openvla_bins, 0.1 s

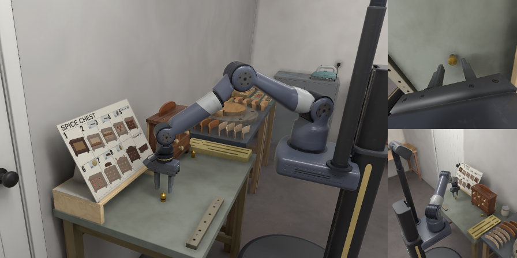R -115 226 1181, -5 94 35, -93 -17 34, 43. Base. Camera 685, 5 -94 -35

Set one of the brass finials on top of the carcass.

128 134 130 128 128 129 92 128 128 128
